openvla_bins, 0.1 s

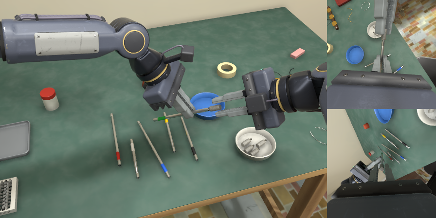R 122 -5 689, -77 16 62, 28 95 11, 19. L 56 4 733, 56 62 56, -29 77 -57, 7. Camera 655, -2 -71 -70

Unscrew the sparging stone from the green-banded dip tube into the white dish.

128 127 128 92 135 156 43 128 128 128 128 128 128 0
